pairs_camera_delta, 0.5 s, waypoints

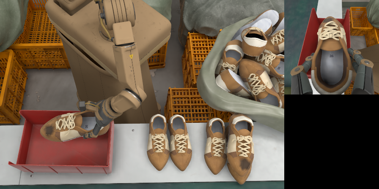R -175 90 929, -66 38 65, -9 -90 43, 70, tips 0 -42 122, 10 42 123, -10 42 123. Camera 1879, 0 -44 -90

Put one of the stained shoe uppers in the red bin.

position x=-61 y=+12 z=+9 rotation rx=-0.2 ry=+5.2 rz=+12.4 grip=-15 thumb thumb_x=+0 thumb_y=+24 thumb_z=-2 index index_x=+0 index_y=-21 index_z=-2 middle middle_x=+0 middle_y=-21 middle_z=-2
